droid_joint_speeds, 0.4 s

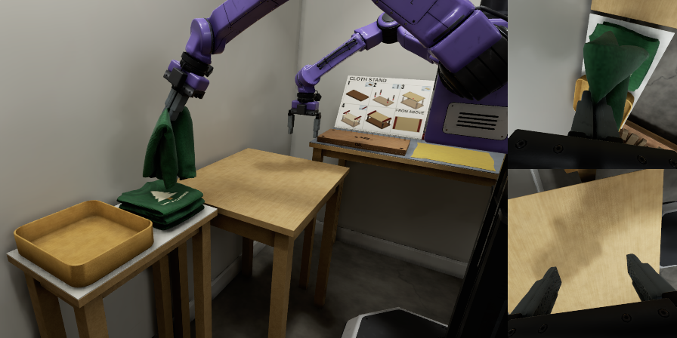R joints 121 28 32 89 -38 -63 -38, 550 -230 871, 0 0 -100, -100 0 0, 94. L joints 132 9 4 71 -19 -43 118, 698 337 1004, 43 21 -88, -90 0 -44, 7. Torso joints 735. Base. Camera 127 920 1149, 46 -82 -34, -87 -50 4

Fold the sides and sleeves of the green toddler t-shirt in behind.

[0.00, 0.00, 0.00, 0.00, 0.00, 0.00, 0.00, 0.00, -0.17, -0.09, -0.15, -0.10, -0.16, 0.59, 0.03, 0.87, 0.000, 0.000, 0.000, 0.000]
